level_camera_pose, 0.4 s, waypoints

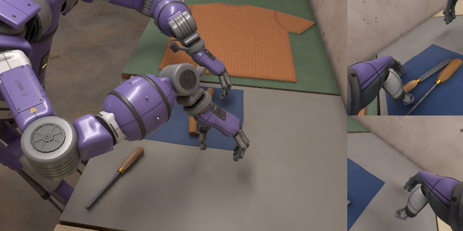R 118 606 634, 0 100 0, 98 0 -18, 65, tips 15 7 124, 21 87 126, 4 87 125, -12 87 122. L 116 640 918, -4 99 -12, -95 0 31, 65, tips 15 -6 124, 21 -87 125, 4 -86 125, -12 -87 122. Base. Camera 1508, 0 62 78, 100 -1 0
R529651409500600500598500482065t500500500i500500500m500500500r500500500 L529660480496599488405500531065t500500500i500500500m500500500r500500500 B500500500

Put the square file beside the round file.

R529651409500600500598500482066i500501500m500499501 L518653466495599489408500538065t500501500
